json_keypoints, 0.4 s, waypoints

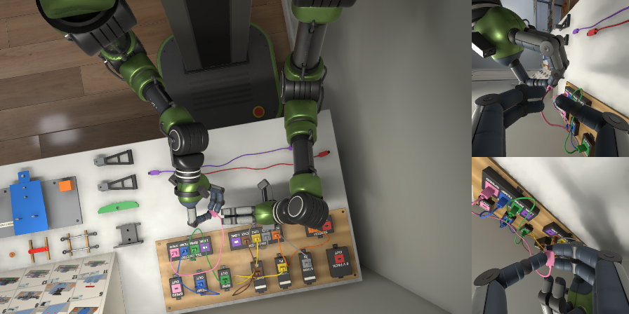R 502 -85 122, 62 29 -73, -69 65 -33, 7, tips 0 -13 128, 12 12 130, -12 12 130. L 511 -59 138, -9 -96 -26, 5 26 -96, 14, tips 0 16 129, 12 -15 130, -12 -15 130. Base. Camera 461 -22 1401, -7 2 -100, 17 98 0
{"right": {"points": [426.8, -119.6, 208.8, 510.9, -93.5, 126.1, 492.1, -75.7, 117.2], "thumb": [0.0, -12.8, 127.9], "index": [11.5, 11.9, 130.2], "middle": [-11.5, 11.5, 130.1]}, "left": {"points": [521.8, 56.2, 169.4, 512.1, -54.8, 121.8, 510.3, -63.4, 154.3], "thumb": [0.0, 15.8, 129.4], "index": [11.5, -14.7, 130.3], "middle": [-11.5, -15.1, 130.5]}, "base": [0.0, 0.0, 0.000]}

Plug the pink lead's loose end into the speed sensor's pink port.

{"right": {"points": [427.0, -119.9, 208.8, 508.5, -91.3, 124.9, 494.8, -78.3, 118.4], "thumb": [0.0, -5.7, 123.7], "index": [11.5, 5.3, 126.6], "middle": [-11.5, 6.0, 127.1]}, "left": {"points": [520.1, 24.3, 164.5, 507.6, -85.1, 114.0, 506.5, -94.8, 146.7], "thumb": [0.0, 16.2, 129.2], "index": [11.5, -15.0, 130.4], "middle": [-11.5, -15.4, 130.6]}}
